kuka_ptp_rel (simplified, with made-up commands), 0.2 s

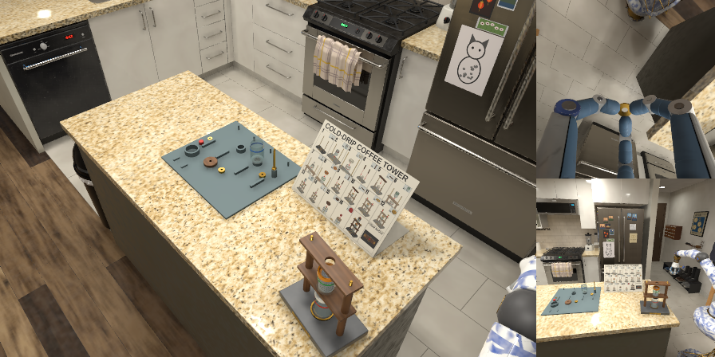R joints 47 45 -8 61 6 75 -89, 423 -455 145, 0 1 -100, 83 55 0, 16, tips 0 -17 132, 13 7 133, -13 7 133. Torso joints 590. Base. Camera -61 341 1163, 72 -14 -68, -20 -98 0

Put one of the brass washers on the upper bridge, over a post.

PTP_REL {A1 0.02, A2 0.07, A3 0.00, A4 -0.10, A5 0.01, A6 0.04, A7 -0.01}
GRIP(0.6)
SET_base({forward 1.4, left 40.9, turn_left -2.83})
